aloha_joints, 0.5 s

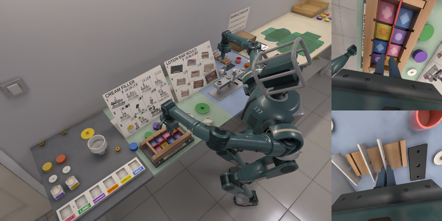R joints 68 107 -82 50 -77 85 83, 127 -794 43, 0 0 -100, -63 78 0, 3. L joints 105 7 -107 57 -69 86 88, 568 43 94, -1 0 -100, 65 -76 0, 13. Torso joints 250. Base. Camera 522 760 1056, 6 -68 -73, -100 -3 -5
[1.827, 0.130, -1.868, 1.003, -1.207, 1.495, 1.528, 0.12, 1.187, 1.868, -1.425, 0.865, -1.344, 1.477, 1.455, 0.03, 0.250, 0.000, 0.000, 0.000]

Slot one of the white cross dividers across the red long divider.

[1.828, 0.130, -1.867, 1.003, -1.207, 1.496, 1.528, 0.12, 1.170, 2.024, -1.213, 1.050, -1.415, 1.657, 1.701, 0.00, 0.250, 0.000, 0.000, 0.000]
